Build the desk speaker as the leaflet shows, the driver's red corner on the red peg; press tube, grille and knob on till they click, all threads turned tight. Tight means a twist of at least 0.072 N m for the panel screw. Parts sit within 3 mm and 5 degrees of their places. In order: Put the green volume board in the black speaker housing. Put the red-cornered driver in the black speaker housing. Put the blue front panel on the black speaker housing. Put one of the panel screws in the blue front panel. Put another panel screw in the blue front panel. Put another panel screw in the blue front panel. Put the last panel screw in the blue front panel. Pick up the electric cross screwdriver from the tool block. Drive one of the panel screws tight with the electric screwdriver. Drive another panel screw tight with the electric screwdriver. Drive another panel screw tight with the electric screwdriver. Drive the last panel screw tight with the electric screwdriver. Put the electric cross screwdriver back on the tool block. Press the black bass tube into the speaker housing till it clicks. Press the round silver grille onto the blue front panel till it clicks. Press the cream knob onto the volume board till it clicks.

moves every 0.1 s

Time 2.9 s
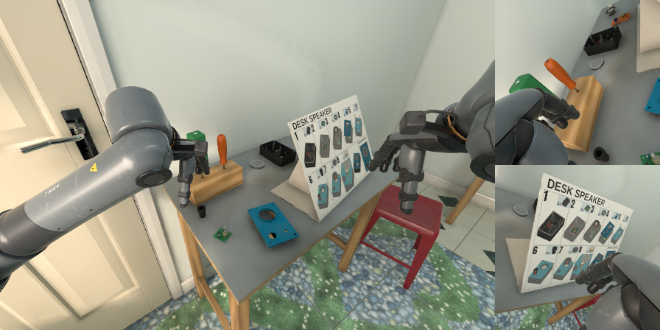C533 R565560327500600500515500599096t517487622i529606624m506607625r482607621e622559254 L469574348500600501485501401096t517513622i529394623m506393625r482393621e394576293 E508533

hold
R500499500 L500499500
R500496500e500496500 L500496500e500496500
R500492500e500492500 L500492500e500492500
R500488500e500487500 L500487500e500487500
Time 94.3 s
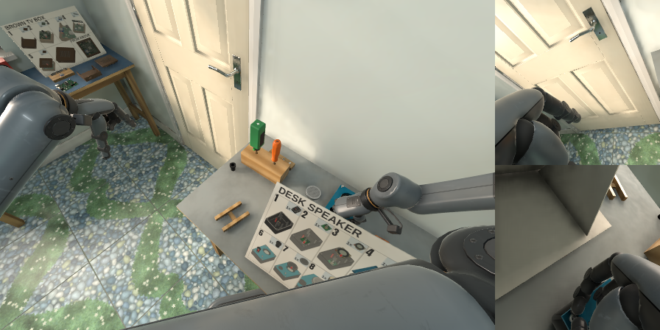C554 R580670313528596491408530527000t517536608i525554609m506545565r487542558e618542278 L417599347500600499484499401068t517512622i529399625m506456575r487460566e381585245 E489554

hold
hold
hold
Rt500501499i500499499
Rt500499500i500501500
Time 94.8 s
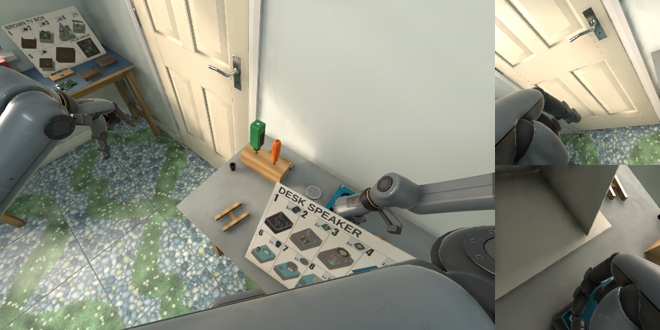C554 R580670313528596491408530527000t516536608i525554609m506545565r487542558e618542278 L417599347500600499484499401068t517512622i529399625m506456575r487460566e381585246 E489554

hold
Rt500498500i500502500
Rt500497500i500503500
Rt500496500i500506500m500499503r500499503
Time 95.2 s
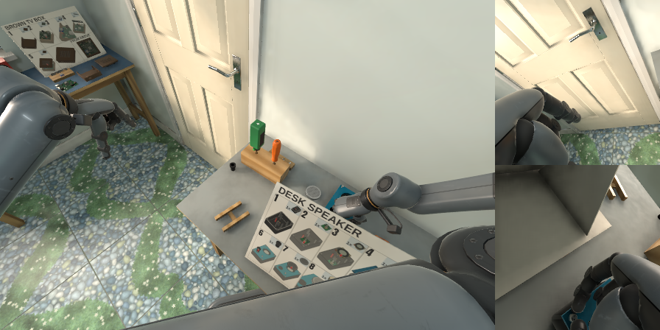C554 R580670313528596491408530527001t516533608i525557609m506545566r487542558e618542278 L417599347500600499484499401068t517512622i529399625m506456575r487460566e381585246 E489554

Rm500500506r500499505
Rt501499500m500500506r500499505
Rm500500505r500499505
Ri500501501m500500504
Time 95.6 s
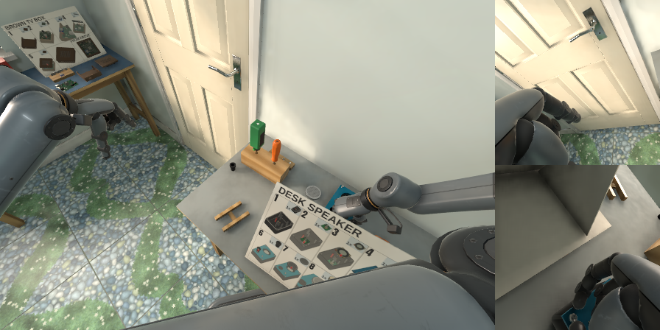C554 R580670313528596491408530527004t517531608i525560609m506544573r487540565e618542278 L417599347500600499484499401068t517512622i529399625m506456575r487460566e381585246 E489554

Ri500501501
Rm500500501r500500501
R500499500i500502501
R500498500
R500496500i500501500
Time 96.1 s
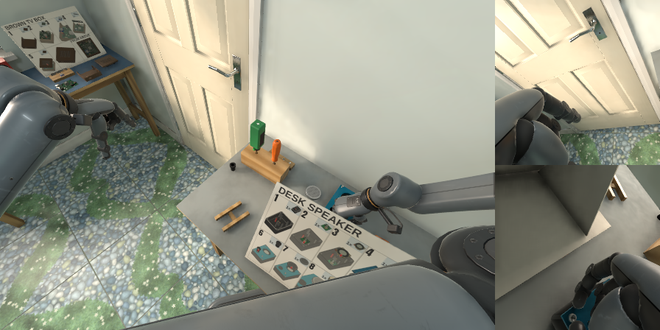C554 R580669313528596491408530527005t517532608i525562610m506544575r487540566e618542278 L417599347500600499484499401068t517512622i529399625m506456575r487460566e381585246 E489554

R500494500
R500492500i500499499
R500491500
R500494500
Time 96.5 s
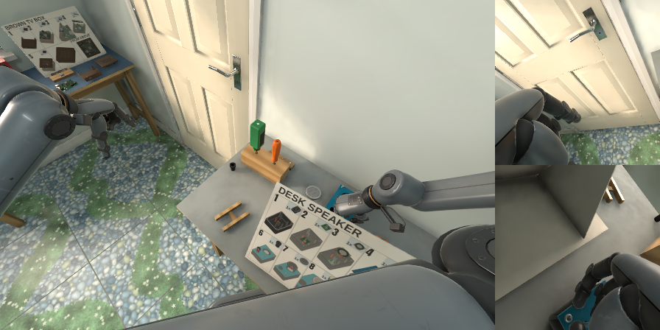C554 R580666313528596492408530527005t517532608i525561609m506544575r487540566e619540277 L417599347500600499484499401068t517512622i529399625m506456575r487460566e381585246 E489554

hold
R500499500
hold
R499499501
R496493509501502501500t500502499i500498499
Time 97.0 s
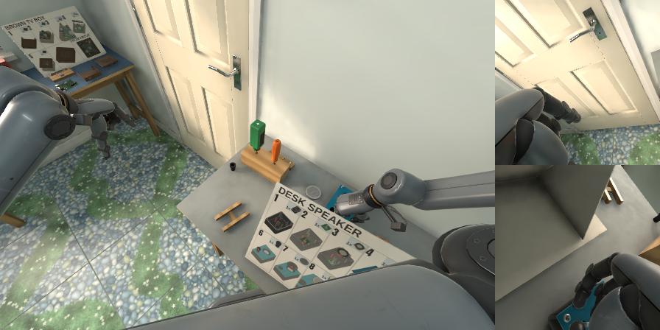C554 R580665313528596491408530527005t517532608i525561609m506544575r487540566e619539276 L417599347500600499484499401068t517512622i529399625m506456575r487460566e381585246 E489554

R493487519501504503500t500501500i500499500
R488489532502507505500t500502499i500498499
R484495543503509507500t500499500i500500501
R482499549503511507500
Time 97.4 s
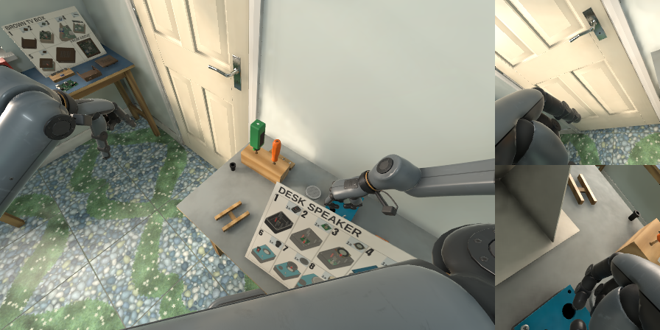C554 R575661326521597492410522537002t517533607i525560608m506544575r487540566e618541279 L417599347500600499484500401068t517512622i529399625m506456575r487460566e381585246 E489554

R483501549503511507500t500499501i500501501
R482500549504511507500
R481500548505511507500
R481501547505511507500
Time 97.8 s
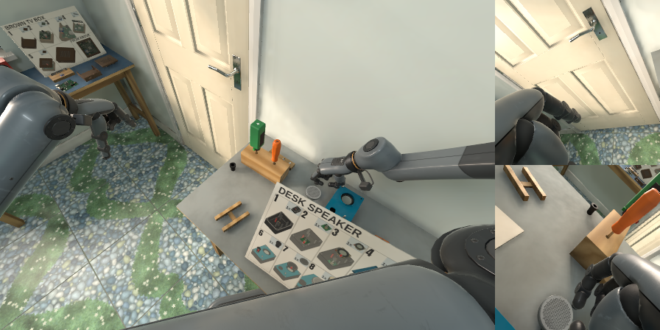C554 R567662347509599494415511552004t517532608i525560609m506544575r487540566e615548287 L417599347500600499484499401068t517512622i529399625m506456575r487460566e381585245 E489554

R480502547505511507500
R476504546505510506500
R473507543504508504500
R468510540503505502500
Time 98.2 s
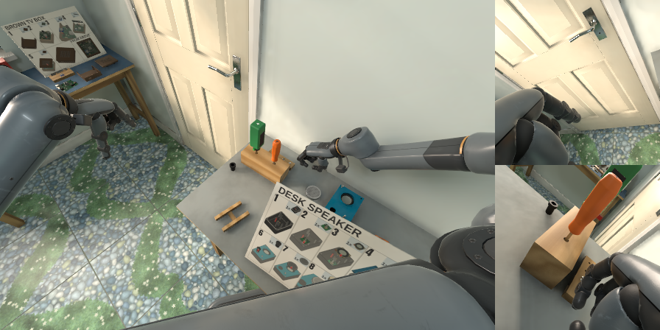C554 R557664367500600499423501564004t517532608i525560609m506544575r487540566e608558296 L417599347500600499484499401068t517512622i529399625m506456575r487460566e381585246 E489554

R466512536
R467513531
R472513526
R478512519
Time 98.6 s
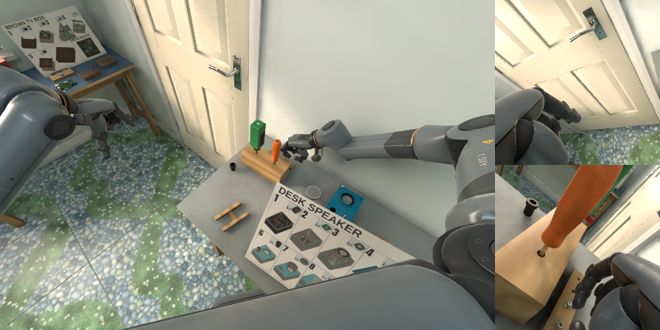C554 R544669381500600500424500565004t517532608i525560609m506544575r487540566e596566306 L417599347500600499484499401068t517512622i529399625m506456575r487460566e381585245 E489554

R484510514
R491506507
hold
hold
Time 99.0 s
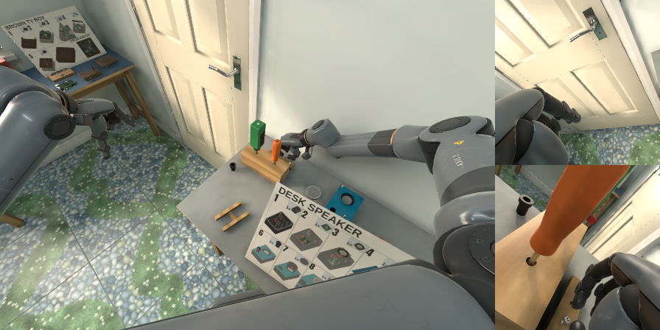C554 R540672385500600500424500565004t517532608i525560609m506544575r487540566e590570309 L417599347500600499484499401068t517512622i529399625m506456575r487460566e381585245 E489554

hold
hold
hold
R499504502
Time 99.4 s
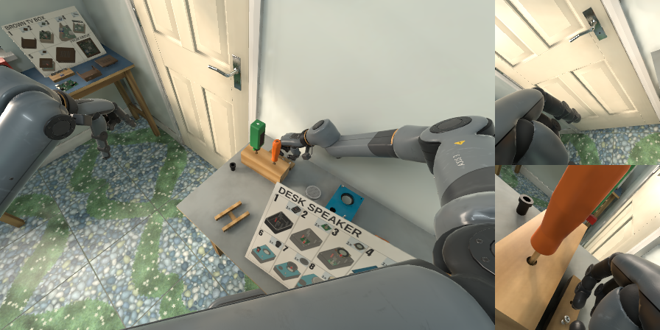C554 R540672385500600500424500565004t517532608i525560609m506544575r487540566e590570309 L417599347500600499484499401068t517512622i529399625m506456575r487460566e381585246 E489554

R497508504
R497511503
R498510502
R500509501
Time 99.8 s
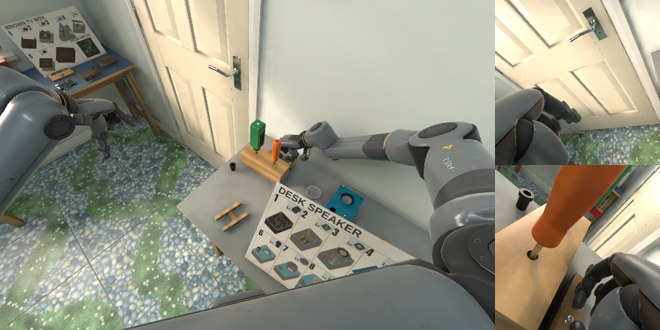C554 R539676386500600500424500565004t517532608i525560609m506544575r487540566e587574310 L417599347500600499484499401068t517512622i529399625m506456575r487460566e381585245 E489554

R500507500
R500503500500500500500
hold
R500500500
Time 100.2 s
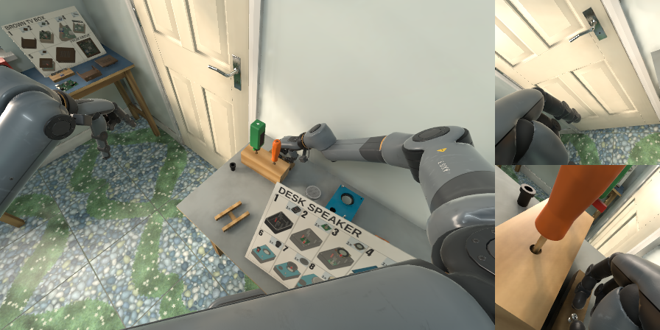C554 R539678386500600500424500565004t517532608i525560609m506544575r487540566e586576309 L417599347500600499484499401068t517512622i529399625m506456575r487460566e381585246 E489554

hold
Rt500503500i500497500
Rt500506500i500495500
R500499499i500495500
Rt500504500i500495500
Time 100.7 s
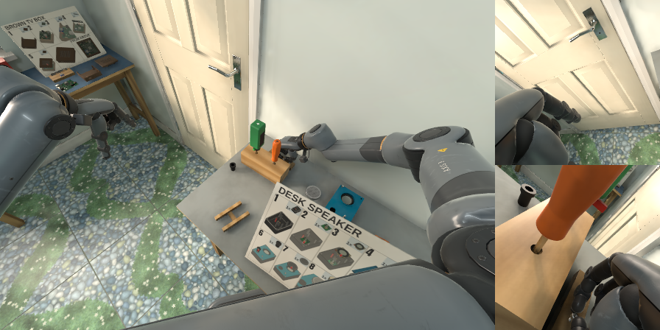C554 R539678386500600500424500565000t517537608i525556609m506544575r487540566e586576309 L417599347500600499484499401068t517512622i529399625m506456575r487460566e381585246 E489554

Rt500499500i500499500
Rt501501498i500498498
Rt501503497i500497497m500500497r500500497
hold
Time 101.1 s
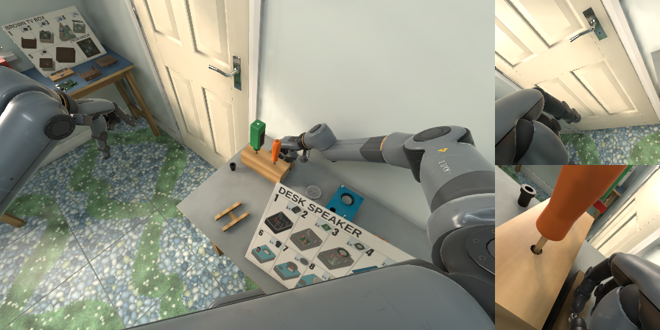C554 R539678386500600500424500565000t517536607i525555609m506544573r487540565e586575309 L417599347500600499484499401068t517512622i529399625m506456575r487460566e381585246 E489554

Ri500496498m500500497r500500497
Rm500500497r500500497
Rm500500497r500500497
Rm500500497r500500497
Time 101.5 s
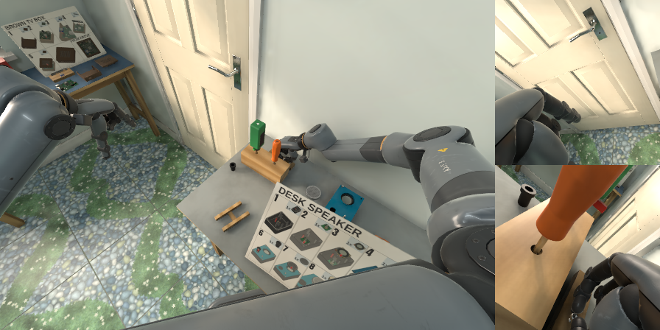C554 R539678386500600500424500565000t517536607i525555609m506544569r487540561e586575309 L417599347500600499484499401068t517512622i529399625m506456575r487460566e381585246 E489554

hold
Rt501504498m500500497r500501498
R500498500
R500496500
R500494500
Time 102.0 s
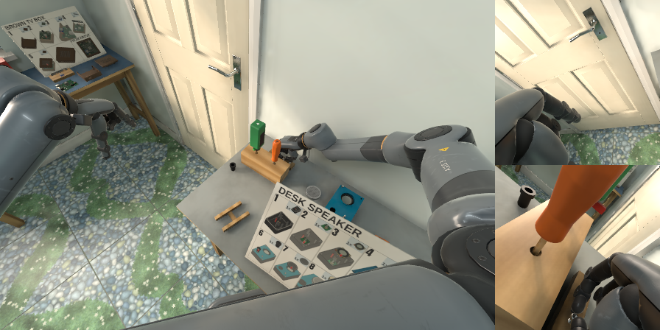C554 R539677386500600500424500565000t517536607i525555609m506544566r487541559e587575309 L417599347500600499484499401068t517512622i529399625m506456575r487460566e381585246 E489554

R501491499
R506484494
R513478488
R523479479
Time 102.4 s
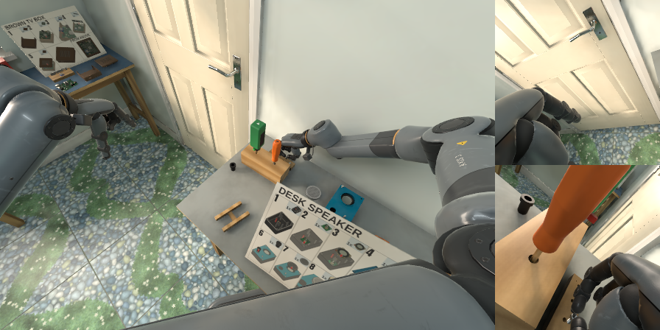C554 R541671384500600500424500565000t517536607i525555609m506544566r487541559e592568308 L417599347500600499484499401068t517512622i529399625m506456575r487460566e381585245 E489554

R532482471
R535487464
R533489462499499500500
R527492458500494501500
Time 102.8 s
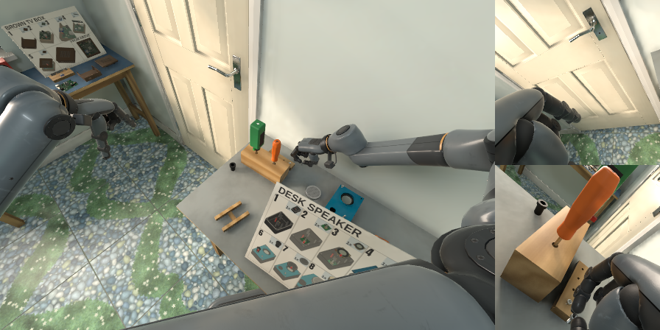C554 R554664370500600500424500565000t517536607i525555609m506544566r487541559e607559297 L417599347500600499484499401068t517512622i529399625m506456575r487460566e381585246 E489554

R522494454500490502500
R516496451500488502500
R511497450501487502500
R509499449501487502500
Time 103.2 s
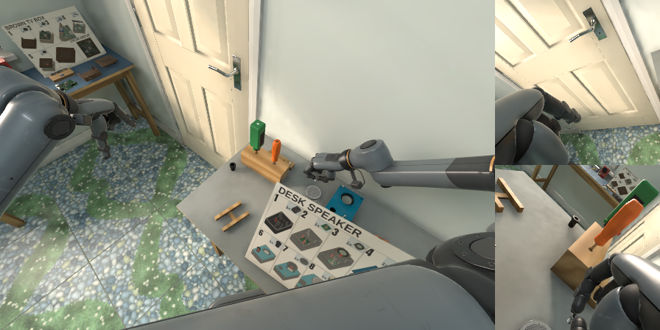C554 R562662349498600502414497551000t517536607i525555609m506544566r487541559e617555282 L417599347500600499484499401068t517512622i529399625m506456575r487460566e381585246 E489554

R508500451501488502500
R507502457500489502500
R507504464500490502500
R506508473500493502500
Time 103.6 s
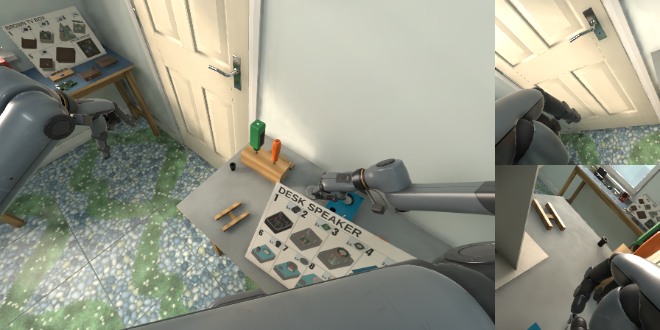C554 R564662331494600503407494537000t517536607i525555609m506544566r487541559e621552272 L417599347500600499484499401068t517512622i529399625m506456575r487460566e381585246 E489554

R505511482500496501500
R502508491
R501503497499500500500
hold
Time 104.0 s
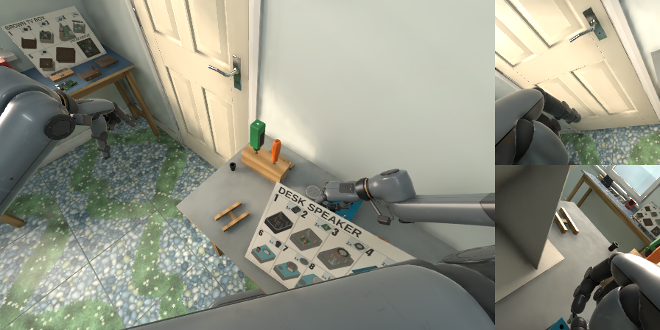C554 R565665325493600503406493533000t517536607i525555609m506544566r487541559e621553270 L417599347500600499484499401068t517512622i529399625m506456575r487460566e381585246 E489554

hold
R501502499501500502500
R502503499501500504500
R502504498501500503500
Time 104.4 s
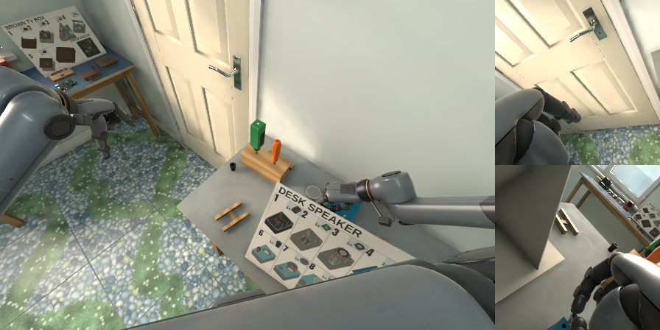C554 R566666325491600503406490533000t517536607i525555609m506544566r487541559e622554269 L417599347500600499484499401068t517512622i529399625m506456575r487460566e381585246 E489554

R501504499
R501503499
R500501500
hold
